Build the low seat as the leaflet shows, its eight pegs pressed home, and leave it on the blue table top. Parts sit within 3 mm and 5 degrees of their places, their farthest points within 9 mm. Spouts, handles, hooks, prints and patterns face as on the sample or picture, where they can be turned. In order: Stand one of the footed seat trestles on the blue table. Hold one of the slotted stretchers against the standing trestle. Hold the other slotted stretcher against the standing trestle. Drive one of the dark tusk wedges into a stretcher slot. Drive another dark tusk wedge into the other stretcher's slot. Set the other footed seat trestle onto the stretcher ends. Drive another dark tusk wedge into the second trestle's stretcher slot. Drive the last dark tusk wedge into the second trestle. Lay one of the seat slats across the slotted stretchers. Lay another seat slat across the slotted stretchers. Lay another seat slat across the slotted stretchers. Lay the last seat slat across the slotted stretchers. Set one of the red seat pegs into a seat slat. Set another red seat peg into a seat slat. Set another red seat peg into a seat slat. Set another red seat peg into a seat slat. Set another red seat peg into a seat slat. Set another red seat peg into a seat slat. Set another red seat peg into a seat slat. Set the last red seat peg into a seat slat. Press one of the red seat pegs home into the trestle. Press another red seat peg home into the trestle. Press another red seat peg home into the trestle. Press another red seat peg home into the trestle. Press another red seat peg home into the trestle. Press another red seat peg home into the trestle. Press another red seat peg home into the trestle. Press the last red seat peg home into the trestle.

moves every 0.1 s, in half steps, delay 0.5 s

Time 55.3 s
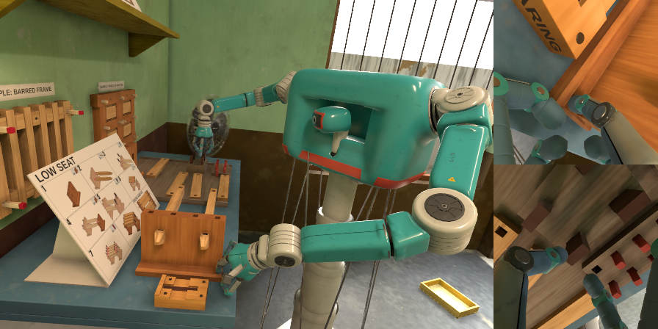C518 R462601589501600500600499499025t500481623i592500612m500519623r404500608e529526605 L498621401439568541421447469006t500500623i519500591m500481591r481500591e596556365

Rt500505500
Rt500505497i501500499m500491495r501500501
Rt500511493i498500501m500483489r504500504
Rt500512492i495500504m500481487r505500504
R500494500t500510494i494500505m500485491r505500504
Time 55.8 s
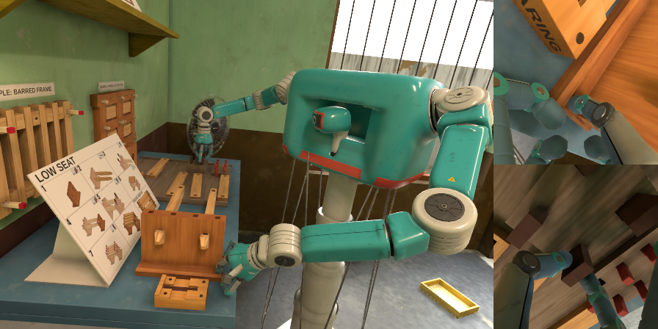C518 R462608589501600500600499499012t500487623i595500610m500513624r404500608e528530604 L498621401439568541421447469006t500500623i519500591m500481591r481500591e596556365

R500470500t500512493i495500503m500483489r505500504
R500444500i497500502m500482488r505500504
R501430498500498500500t500513492i498500502r505500504
R502430494500492500500i495500503r506500504e507474507
R500438488502468501500i496500503m500481488e508496503
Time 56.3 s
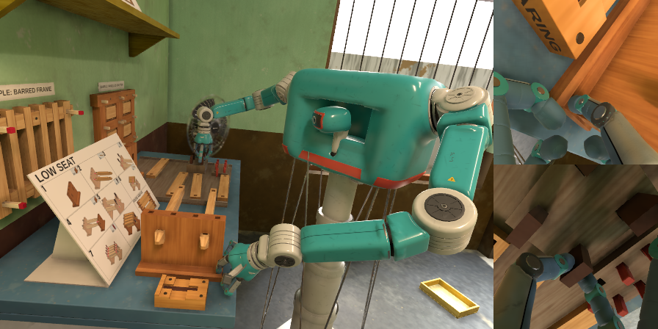C518 R462608589501600500600499499006t500490622i590500614m500509623r407500612e528530604 L498621401439568541421447469006t500500623i519500591m500481591r481500591e596556365

R500450481502440504500i499500501e512514500
R501458477504428505500t500514492r503500502e507512500
R502462471507424504500r504500502e506514499 Lt500498500
R504470464507424504500e499512497
R503480462505426503500e496496500
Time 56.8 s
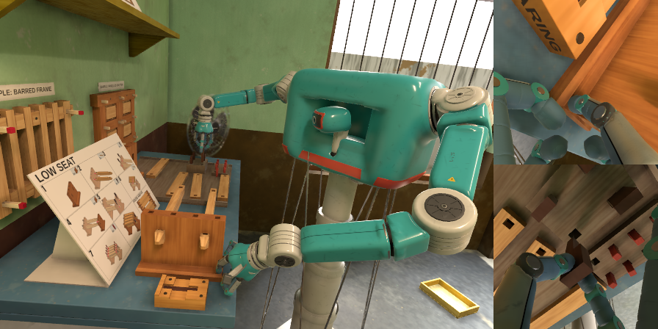C518 R462593588501600501600499505006t500490622i584500618m500509622r414500617e529524605 L498621401439568541421447469006t500500623i519500591m500481591r481500591e596556365

R504492460508426503500r503500501e488484500
R503498457509424501500e490486501 L502502501t500499499
R505504454509424501500t500513492r503500501e487488499
R506510449509424501500e482484498 Lt500500499
R507512448511426502500
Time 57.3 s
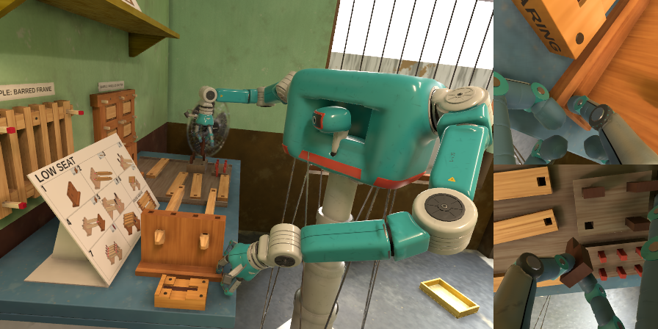C518 R462583580495600503575501567006t500490622i584500619m500509623r420500620e531527605 L498620401439568541421447469005t500499624i519500591m500481591r481500591e596556365

R506512445511426502500
R506512442512426500500
R506512442513426499500
R506510445513426499500
R505508447513428499500
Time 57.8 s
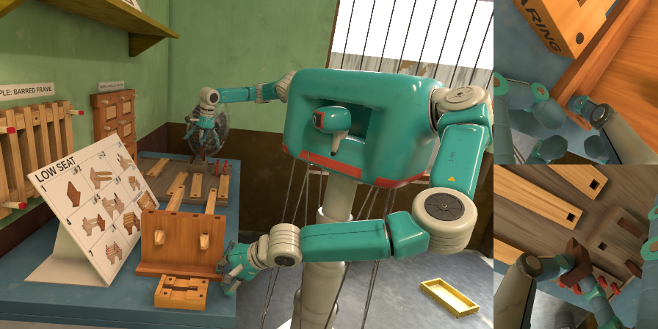C518 R463584568490599507513495599006t500490622i584500618m500509623r424500621e527523605 L498620401439568541421447469006t500500623i519500591m500481591r481500591e596556365

R505508447515426498500
R505508444515426498500
R503508443515428498500
R506508442517428496500e433464453
R504506446517428496500e446496459
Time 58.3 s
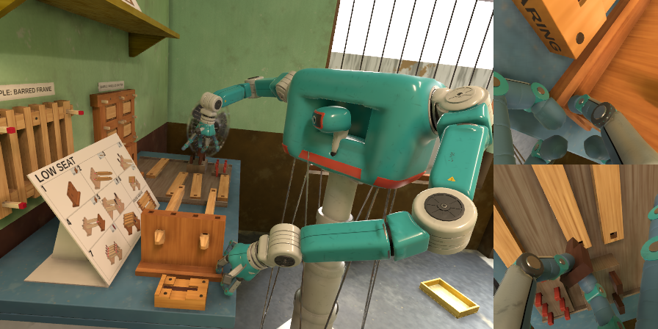C518 R464588552485598509446484582006t500490622i584500618m500509623r424500621e517517602 L498621401439568541421447469006t500500623i519500591m500481591r481500591e596556365

R504506448517428496500e462532471
R505506451519428496500e468554475 Le499500502
R505506451519430496500
R502508444520430494500
R502508437520430494500
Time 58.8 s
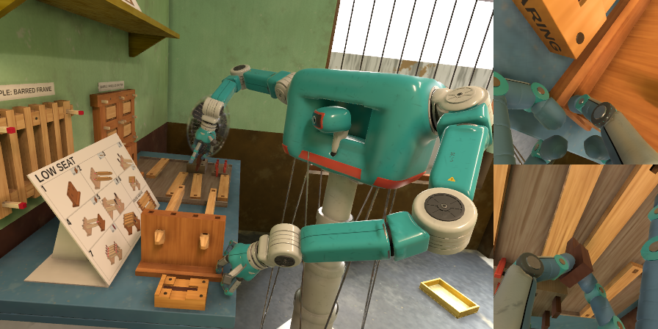C518 R465590537480597512406477524006t500490622i584500618m500509623r424500621e500507592 L498621401439568541421447469006t500500623i519500591m500481591r481500591e596556365

R501508439522430495500
R502508444522432495500m500482489r501500501
R501510449520438494500 Lt500499500
R500514451518450495500
R500522455509472496500
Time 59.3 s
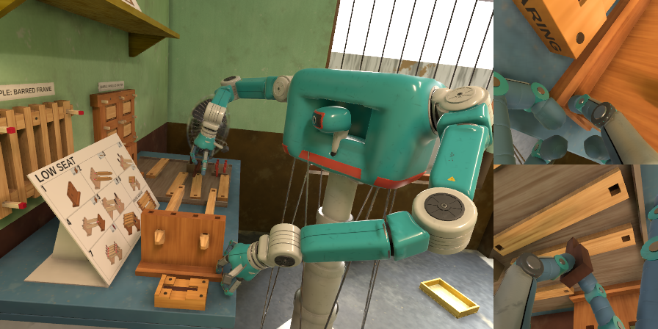C518 R466593522475596515412484456006t500490622i584500618m500509623r424500621e491520584 L498621401439568541421447469006t500500623i519500591m500481591r481500591e596556365

R501526461503490499500
R502516478
hold
hold
hold
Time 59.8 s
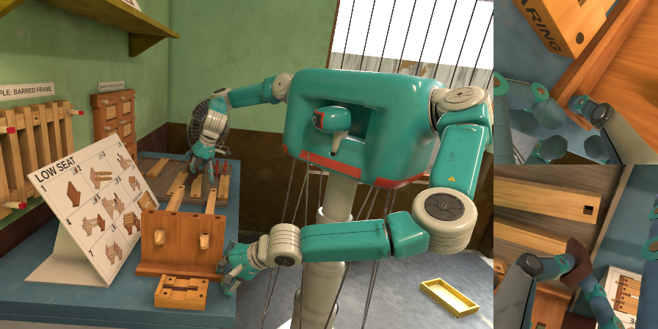C518 R466597507471594517448499415006t500490622i584500618m500509623r424500622e482533571 L498620401439568541421447469006t500500623i519500591m500481591r481500591e596556365

hold
R504496493
R510494485
R512492484
R512492484e490498482
R510494485e486492482 Lt500500499
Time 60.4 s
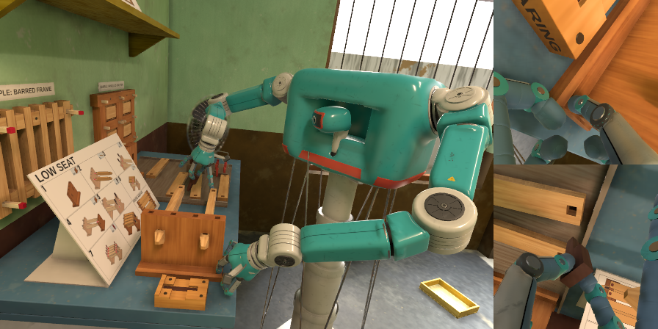C518 R466600503471594517450500414006t500490622i584500618m500509623r425500622e481538566 L498620401439568541421447469006t500500623i519500591m500481591r481500591e596556365

R504496486e489494484
R502496489
R501496491
R502498489
R500498488 Lt500499500
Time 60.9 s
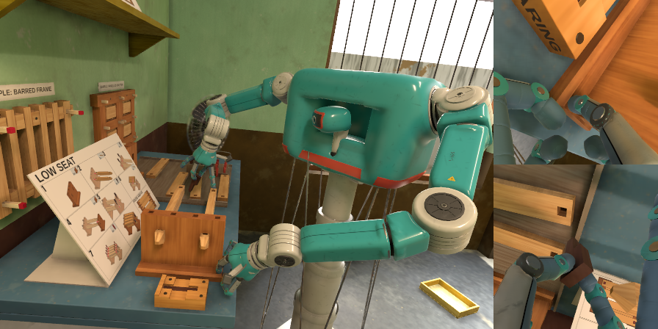C518 R468599499471594517450500414006t500490622i584500618m500509623r425500622e479539563 L498620401439568541421447469006t500500623i519500591m500481591r481500591e596556365

hold
Lt500498500
hold
hold
R501482506
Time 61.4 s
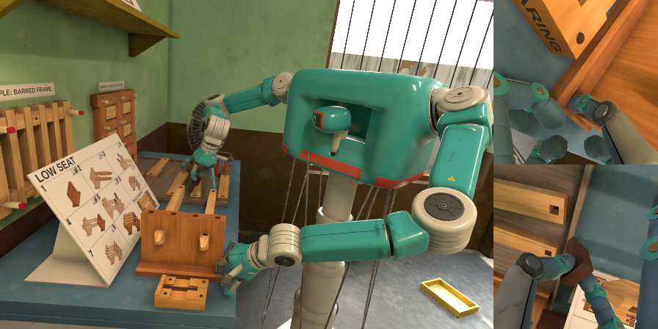C518 R469599496471594517450500413006t500490622i582500619m500509623r425500622e478539559 L498621401439568541421447469006t500501623i519500591m500481591r481500591e596556365

R500462512
R501430510e486450508
R501406503500502500500e477430499
R501404484497510498500e473430483
R499416464493520496500e471440467
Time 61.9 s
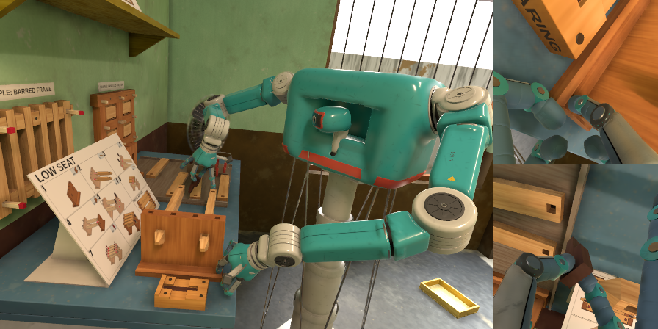C518 R469598495471594517450500413006t500490622i583500619m500509623r425500622e477540558 L498620401439568541421447469006t500500623i519500591m500481591r481500591e596556365

R498438435485538493500e469460440
R497458408479554492500e467468420 Lt500500499
R495468395479560489500e472478414
R496470394480564487500e478480411
R501472394481564488500
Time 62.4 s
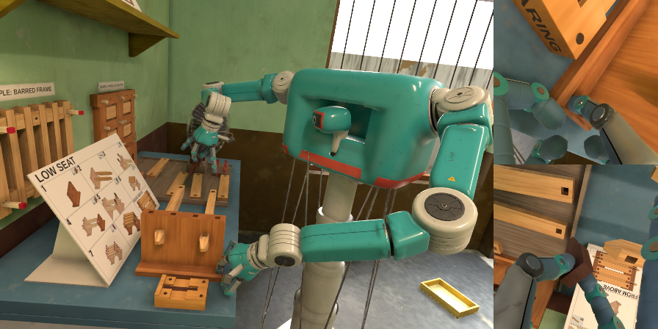C518 R468578494472595516445498416006t500490622i584500618m500509623r425500622e473526559 L498620401439568541421447469006t500500623i519500591m500481591r481500591e596556365

R503474393484564488500
R508480397487562487500
R513484397490558486500
R522488398494536491500 Lt500499500
R527492397
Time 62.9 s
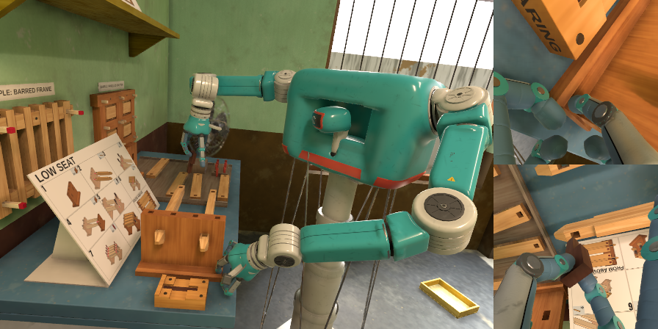C518 R467568468488599510410494456006t500490622i584500618m500509623r425500622e465517538 L498621401439568541421447469006t500500623i519500591m500481591r481500591e596556365

R535496396497502501500
R538500399 Lt500499500
R541502401
R546506401
R546508404
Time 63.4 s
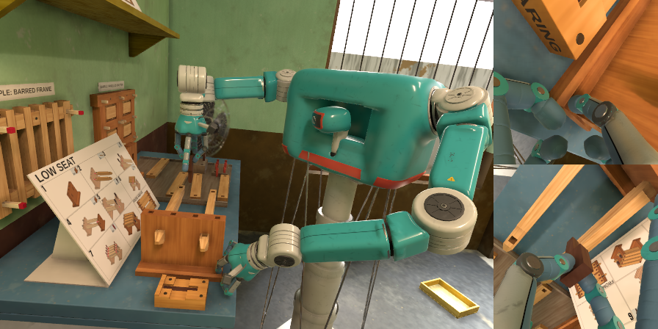C518 R471564440501600504400501501006t500490622i584500618m500509623r425500622e465520512 L498621401439568541421447469006t500500623i519500591m500481591r481500591e596556365

R540512414
R527524442
R515538472
R506550494
R501550506
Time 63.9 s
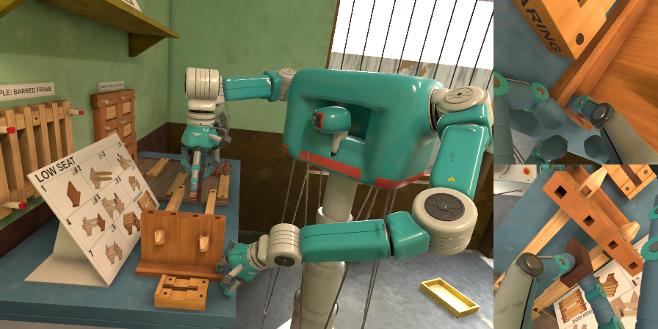C518 R482565412501600504400501501006t500490622i584500618m500509623r425500622e475518485 L498620401439568541421447469006t500500623i519500591m500481591r481500591e596556365

R501532506
hold
hold
hold
hold
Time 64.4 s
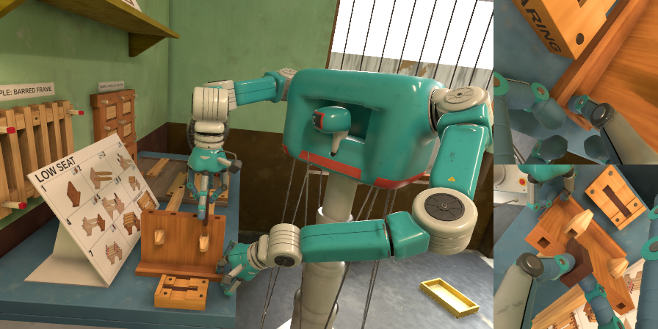C518 R487575401500600504400500501006t500490622i584500618m500509623r425500622e485521472 L498620401439568541421447469006t500500623i519500591m500481591r481500591e596556365

R500506504
R500516507502500501500
R500520507
R502518504
R501518503
R501518503
R502516504
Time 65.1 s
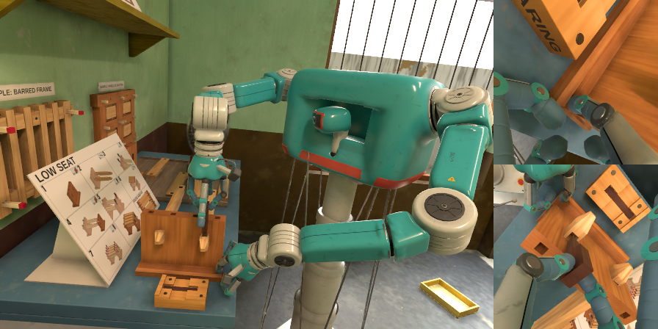C518 R487579402500600503400500500006t500490622i584500618m500509623r425500622e485523473 L498620401439568541421447469006t500500623i519500591m500481591r481500591e596556365

Rt500514492 Lt500499499
Rt500514491m500481488
Rt500515491m500480488
R500510504t500511493m500484491
R501504503t500504498i501500500m500494497
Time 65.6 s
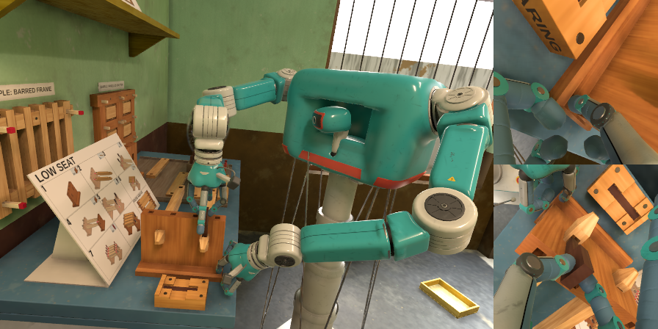C518 R487583402499600504400499500005t500490622i584500618m500510623r425500622e485525473 L498620401439568541421447469006t500500623i519500591m500481591r481500591e596556365

R501500503t500499500m500501500
R502498501t500498500m500502500
R502496501t500497500m500503500
R501490503i499500501
R501480503
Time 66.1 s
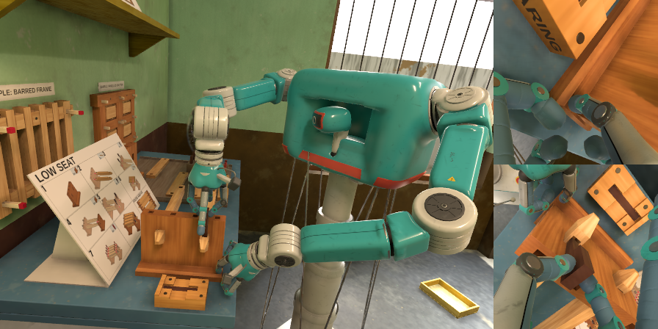C518 R487583402499600504400499500005t500491622i584500618m500510622r425500622e485526473 L498621401439568541421447469006t500500623i519500591m500481591r481500591e596556365

R500474504i503500498m500502500r494500497
R500472504t500502501i512500490m500497500r479500486e496496502
R500482504
Rt500503501
R502500501t500504500i507500494m500496500
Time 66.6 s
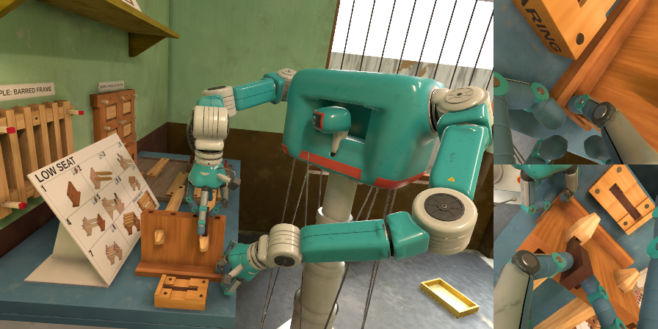C518 R487583403500600504400500500012t500487622i584500618m500513623r425500622e485525473 L498621401439568541421447469006t500500623i519500591m500481591r481500591e596556365

R502502501t500504500m500496500
R502506501t500505500m500496500
R501508503t500504500m500495500
R501516506t500504500m500501500 Lt500498500
R500526507t500505497i502500498m500491496
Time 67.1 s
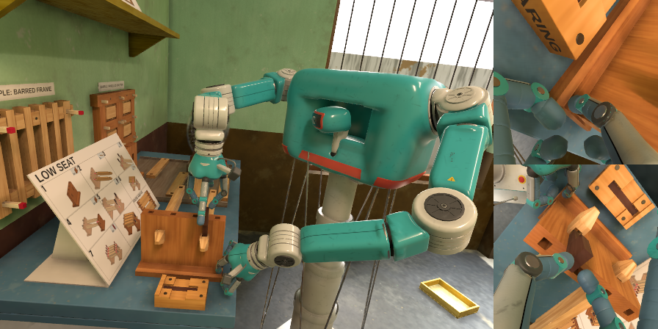C518 R487578403500600504400500501009t500489623i591500613m500511623r406500610e484524474 L498621401439568541421447469006t500500623i519500591m500481591r481500591e596556365

R500538507t500515490i499500500m500477485r504500503
R498544506t500522483i497500502m500466473r505500504
R498546506t500524481i495500504m500466470r505500504 Lt500499499
R498546506i496500503r505500504
R500546507i497500502r505500504
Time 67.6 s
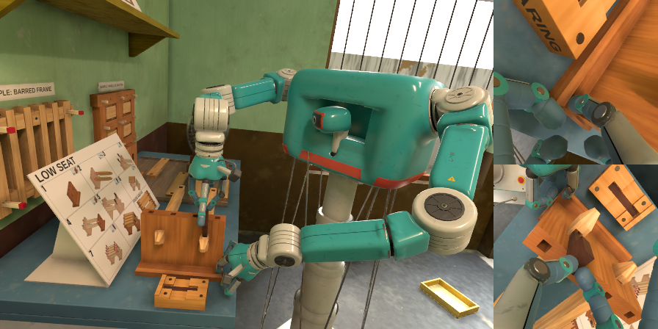C518 R487579403500600503400500500001t500494623i594500610m500508624r404500609e484525474 L498621401439568541421447469006t500500623i519500591m500481591r481500591e596556365

R500544507i498500501r506500504
R500534507r506500504
R500530507i501500499r506500504
Rr506500503
Ri503500498r506500503 Lt500498498
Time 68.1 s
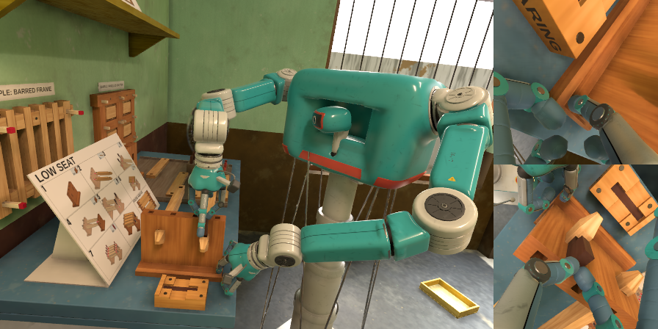C518 R487586403500600503400500500000t500495622i587500616m500507623r409500612e485528475 L498620401439568541421447469006t500500624i519500591m500481591r481500591e596556365

Rr506500503
R500526507
R500516504r504500502
R499504502
R500492500 L501500498t500497499
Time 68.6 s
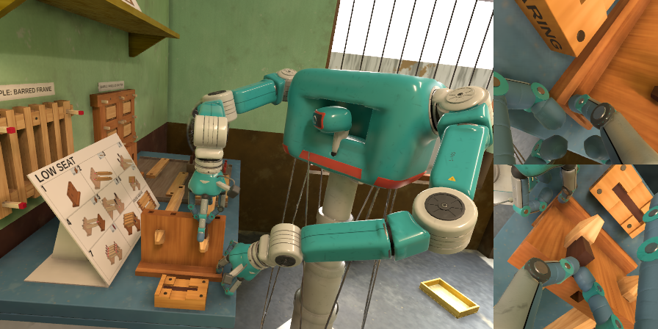C518 R487588403499600503400499500000t500495622i581500620m500507622r417500618e485529474 L498621401439568541421447469006t500501624i519500591m500481591r481500591e596556365

R501476498t500523482m500468472r500500501
R501458498t500513490i504500498m500479484r492500496
R503454499t500495499i509500494m500501497r486500492
R502476501t500487502i513500490m500511501r486500491 Lt500499500
Ri510500492m500511502r489500492
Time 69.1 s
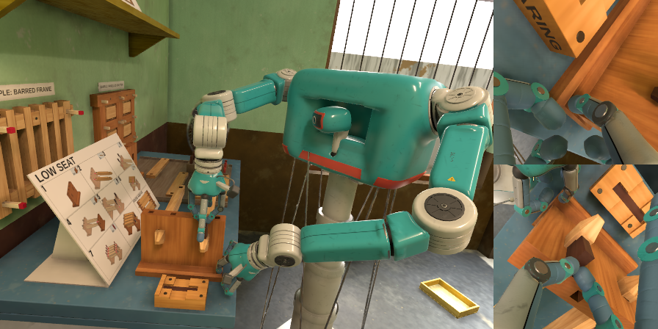C518 R487588403500600504400500500000t500495622i582500620m500507623r424500621e485529474 L498621401439568541421447469006t500500623i519500591m500481591r481500591e596556365

Rr491500493
Ri506500495
R500492507500504500500t500496501i505500496m500506501
R496482521500512500500t500496500i505500495
R488480545500524500500i502500498r499500499
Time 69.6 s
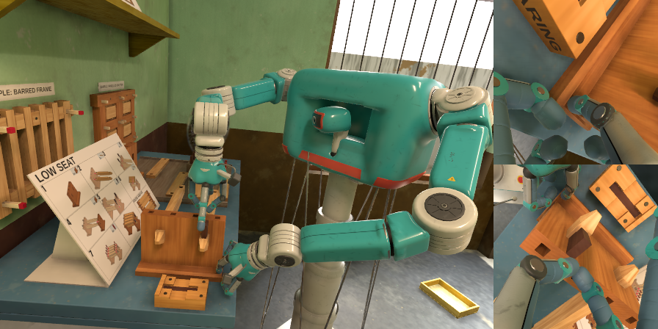C518 R487581403500600504400500500000t500493621i589500615m500506620r413500616e484525474 L498620401439568541421447469005t500499623i519500591m500481591r481500591e596556365

R483492576502538501500 Lt500500499
R478504599503548502500e450526591
R478508607502552504500e455528602
R478508607502552504500e462522601
R478506609503552502500e469518601
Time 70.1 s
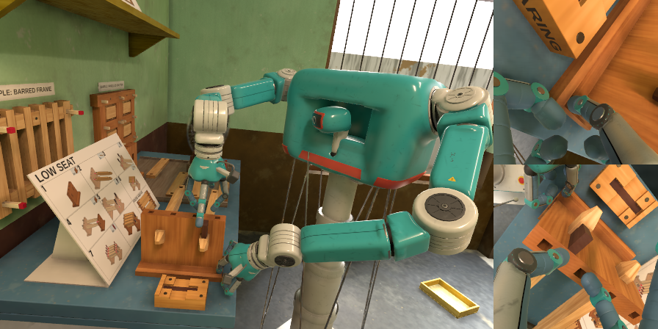C518 R487579405500600504400500505021t500482623i595500610m500517623r404500609e483525476 L498620401439568541421447469005t500499623i519500591m500481591r481500591e596556365

R479508608502552501500
R479508608502552501500 Lt500499500
R478508607503552502500
R477508608503554502500
R477508608502552504500
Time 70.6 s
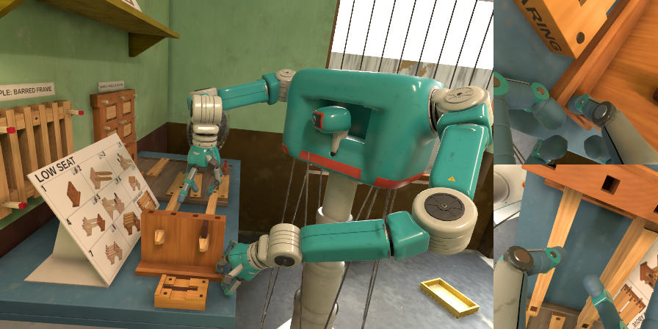C518 R481580430499600505411497546025t500481623i596500608m500519623r404500608e471530500 L498621401439568541421447469006t500500623i519500591m500481591r481500591e596556365

R477506608502550504500
R477508608502550504500
R477508608502550504500
R478508609503550502500
R479508605502550504500
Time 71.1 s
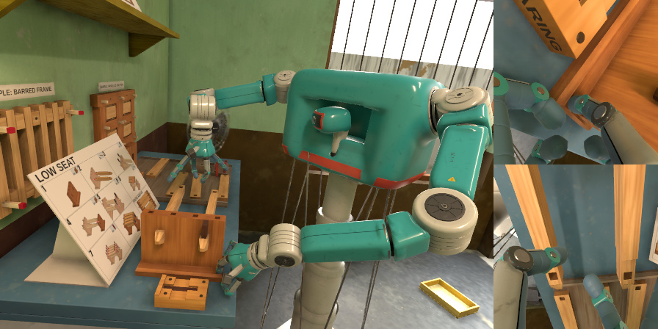C518 R475583459501600506444495583025t500481623i596500608m500519623r404500608e467531529 L498621401439568541421447469006t500500623i519500591m500481591r481500591e596556365

R477508604502550504500
R478506602502550504500
R478506602502552504500
R479506600501552506500
R478508602501552506500
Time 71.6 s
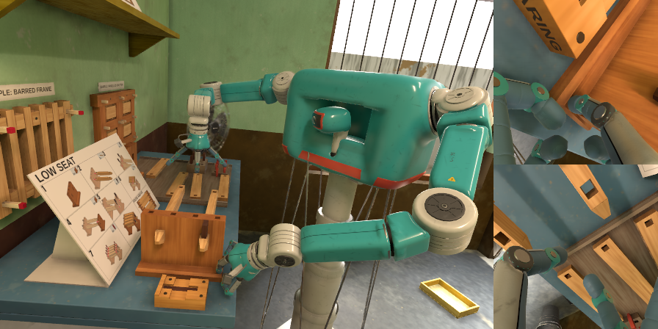C518 R469586489501600508488492599025t500481623i596500608m500519623r404500608e472525558 L498621401439568541421447469006t500500623i519500591m500481591r481500591e596556365

R477508604502550504500
R478508607502550504500 Lt500499500
R478508607501552506500
R478506607501552506500
R476506605503552507500
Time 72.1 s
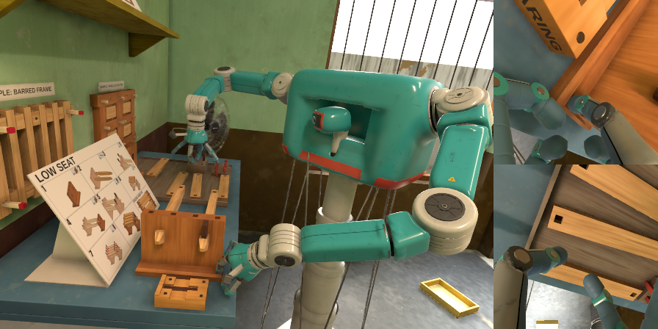C518 R463588517501600509537491593025t500481623i596500608m500519623r404500608e483508577 L498621401439568541421447469006t500500623i519500591m500481591r481500591e596556365

R476508605503552507500
R478508607501552506500
R478508607501550506500
R478508607503550507500
R479508600503548507500
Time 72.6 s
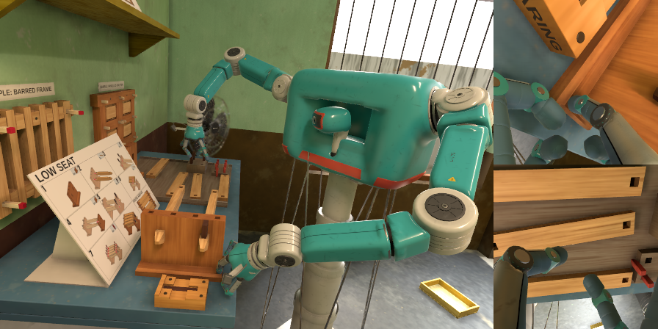C518 R457591547501599510576492564025t500481623i596500608m500519623r404500608e493489582 L498620401439568541421447469006t500500623i519500591m500481591r481500591e596556365

R481506583501540506500
R489504559501528503500 Lt500500499
R496500528
hold
R500498500500500500500
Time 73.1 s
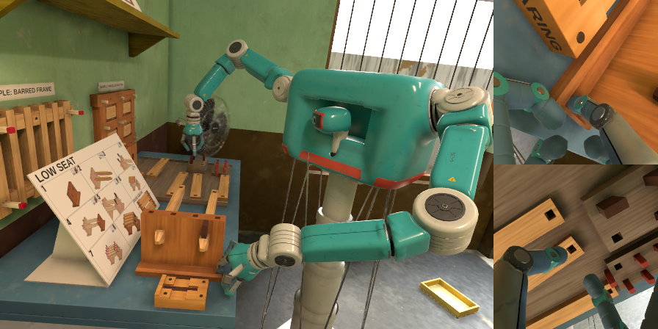C518 R451594576501599512598496520025t500481623i596500608m500519623r404500608e495484582 L498620401439568541421447469006t500500623i519500591m500481591r481500591e596556365

hold
Lt500499500
R501506498
R502526497
R501542498
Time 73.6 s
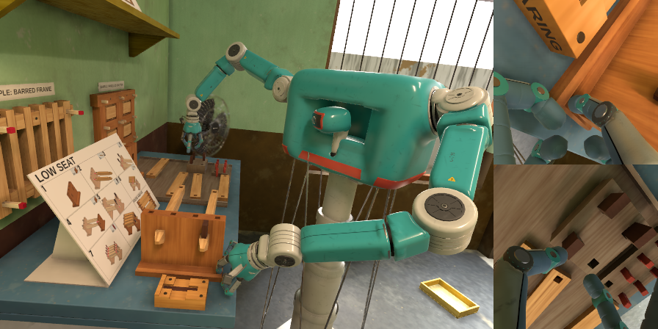C518 R449595589501599513600499499025t500481623i596500608m500519623r404500608e495486583 L498621401439568541421447469006t500500623i519500591m500481591r481500591e596556365

R501544498
R500536500t500504500m500495500
R500532500
R500524500502500501500t500504500m500494500
R500512500t500504500m500494499
Rt500504500m500494499
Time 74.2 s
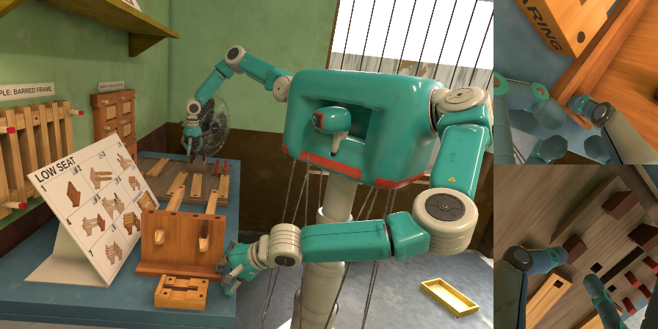C518 R449600589502599513600499499025t500481623i596500608m500519623r404500608e494490584 L498621401439568541421447469006t500500623i519500591m500481591r481500591e596556365

Rt500504500m500495500
Rt500504500
Rt500505497i499500501m500492495r501500501 Lt500499500
Rt500512492i495500504m500481487r505500504
R502488501t500513491m500479485
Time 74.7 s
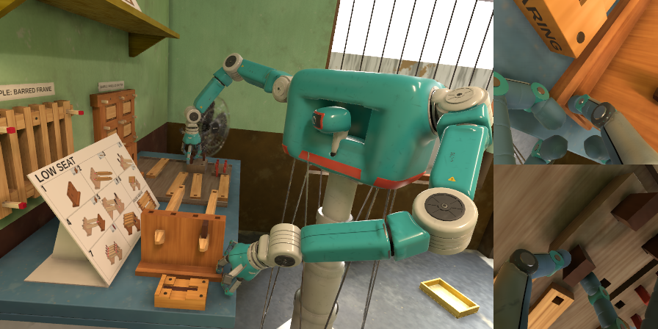C518 R449608589501599513600499499015t500485623i596500608m500514623r404500608e493497585 L498621401439568541421447469006t500500623i519500591m500481591r481500591e596556365

R502462501t500513492i495500504r505500504
R501440498t500515490i495500504m500478484r505500504
R500430496t500516489i495500504m500477483r505500504
R501434491500488500500t500517489i494500504r506500504
R499442483502462497500i494500504m500475482r506500504
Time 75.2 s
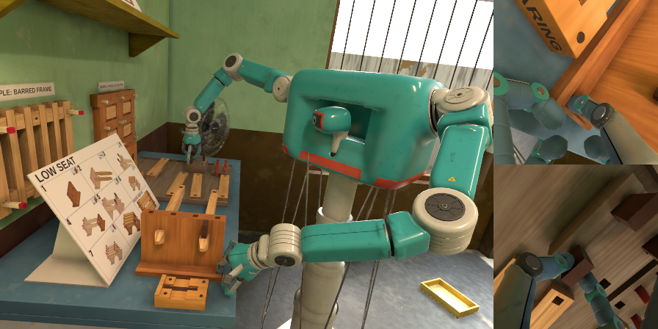C518 R449608589501599513600499499007t500489622i595500609m500509622r405500609e493497585 L498620401439568541421447469006t500500623i519500591m500481591r481500591e596556365

R500452474503438495500t500517489i494500504m500475481r506500504
R499458468504428493500i494500503r506500503
R500464467504428493500i494500503r506500503
R500474462505428492500 Lt500500499
R498484458505426492500i495500502r505500502
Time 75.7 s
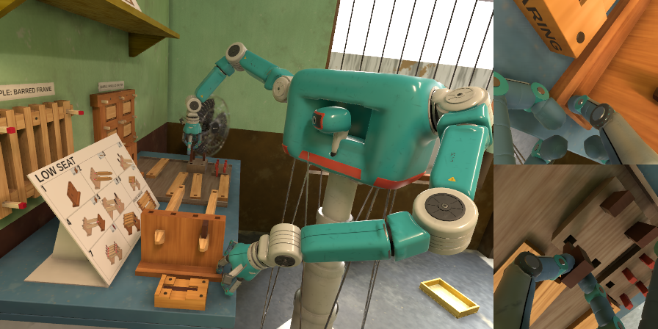C518 R449594588500599513600499502005t500490622i588500615m500509622r412500615e495485582 L498620401439568541421447469006t500500623i519500591m500481591r481500591e596556365

R496494455505426492500
R498504451507428493500
R499510445508428491500
R496514439508428491500 Lt500499500
R495514433508428491500
